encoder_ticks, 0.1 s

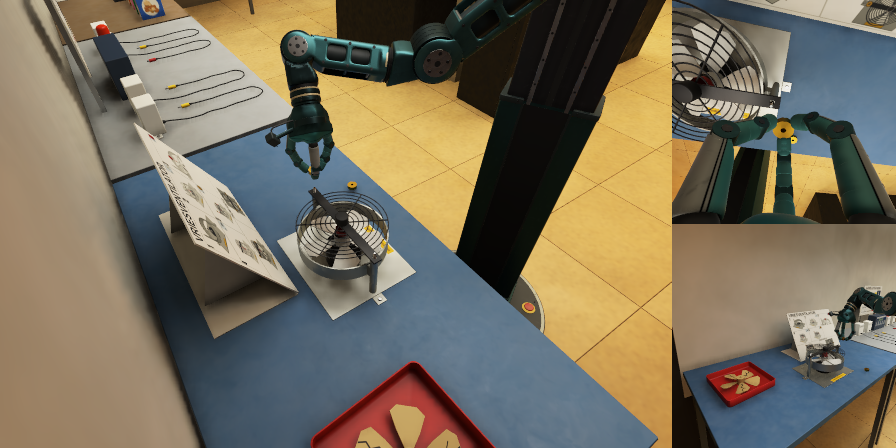R joints 60 42 58 41 -106 87, 394 -399 166, 0 0 -100, -73 -68 0, 20, tips 0 -18 152, 15 9 152, -16 9 153. Torso joints 841. Base. Camera 958 26 717, -58 -38 -72, -52 86 -4
2725,2525,2711,2511,843,3036,20,0,-18,152,15,9,152,-16,9,153,841,0,0,2048

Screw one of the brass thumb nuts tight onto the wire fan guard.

2698,2548,2660,2502,835,2979,4,0,-8,147,6,3,147,-5,1,146,841,0,0,2048
